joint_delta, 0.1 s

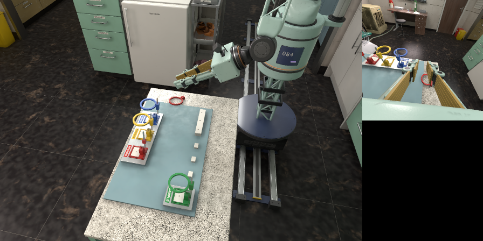R joints 20 46 116 83 -53 -22, 679 -516 161, 0 -84 -54, -100 0 0, 30. Torso joints 190. Base. Camera 1478 -346 788, -67 -14 -73, -21 98 0

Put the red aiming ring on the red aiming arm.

R504497516471504518503 B500500500
